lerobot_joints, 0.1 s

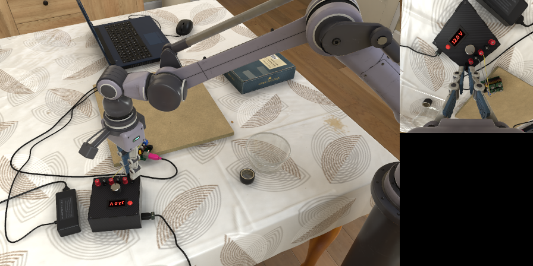R joints -11 51 120 0 90 -59, 581 110 94, 0 0 -100, 94 -34 0, 9. Camera 242 555 715, 26 -68 -69, -93 -36 -1
{"j1.pos": -10.7, "j2.pos": 51.2, "j3.pos": 120.2, "j4.pos": 0.1, "j5.pos": 90.1, "j6.pos": -59.3, "grip.pos": 8}

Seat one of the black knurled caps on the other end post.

{"j1.pos": -10.4, "j2.pos": 51.2, "j3.pos": 120.5, "j4.pos": 0.0, "j5.pos": 90.1, "j6.pos": -59.7, "grip.pos": 0}
